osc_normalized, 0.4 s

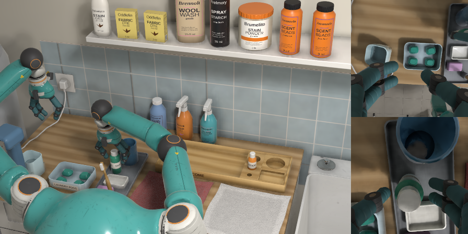R 517 176 73, 20 0 -98, -1 -100 0, 53, tips 0 -36 145, 12 35 147, -12 35 147. L 436 363 274, 15 0 -99, 0 -100 0, 31, tips 0 25 145, 12 -23 146, -12 -24 147. Base. Camera -925 -591 1258, 79 29 -54, 31 -95 -5

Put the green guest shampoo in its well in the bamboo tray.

[0.001, 0.001, -0.002, 0.000, 0.000, 0.000, 0.54, 0.000, 0.075, 0.000, 0.000, -0.077, 0.000, 0.000, -0.077, 0.000, 0.000, 0.000, 0.000, 0.000, 0.000, 0.000, 0.50, 0.000, 0.000, 0.000, 0.000, 0.000, 0.000, 0.000, 0.000, 0.000, 0.000, 0.000, 0.000]
